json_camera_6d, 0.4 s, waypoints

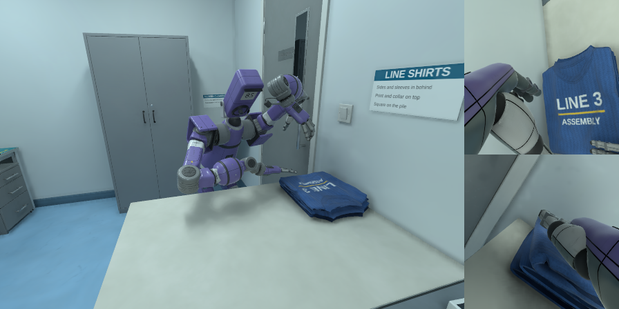R 241 150 1149, 42 82 39, 85 -50 12, 27, tips 55 104 74, 26 141 100, 4 150 106, -18 145 97. L 282 -94 968, 14 67 73, -76 -40 51, 96, tips 15 12 123, 21 -106 124, 4 -106 126, -12 -107 121. Base. Camera 1334, -2 -95 -30
{"right": {"position": [0.241, 0.150, 1.149], "rotation": [-0.298, -0.280, 0.912, 0.855, -0.504, 0.125], "gripper": 0.027, "thumb": [0.055, 0.104, 0.074], "index": [0.026, 0.141, 0.100], "middle": [0.004, 0.150, 0.106], "ring": [-0.018, 0.145, 0.097]}, "left": {"position": [0.282, -0.094, 0.968], "rotation": [-0.631, 0.624, -0.462, -0.764, -0.395, 0.510], "gripper": 0.096, "thumb": [0.015, 0.012, 0.123], "index": [0.021, -0.106, 0.124], "middle": [0.004, -0.106, 0.126], "ring": [-0.012, -0.107, 0.121]}, "base": [0.000, 0.000, 0.000]}

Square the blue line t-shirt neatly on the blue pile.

{"right": {"position": [0.248, 0.162, 1.159], "rotation": [-0.298, -0.279, 0.913, 0.861, -0.491, 0.131], "gripper": 0.027, "thumb": [0.056, 0.103, 0.074], "index": [0.027, 0.144, 0.096], "middle": [0.004, 0.153, 0.102], "ring": [-0.018, 0.145, 0.097]}, "left": {"position": [0.282, -0.094, 0.968], "rotation": [-0.631, 0.624, -0.462, -0.764, -0.395, 0.510], "gripper": 0.096, "thumb": [0.015, 0.012, 0.123], "index": [0.021, -0.105, 0.124], "middle": [0.004, -0.106, 0.126], "ring": [-0.012, -0.106, 0.122]}, "base": [0.000, 0.000, 0.000]}
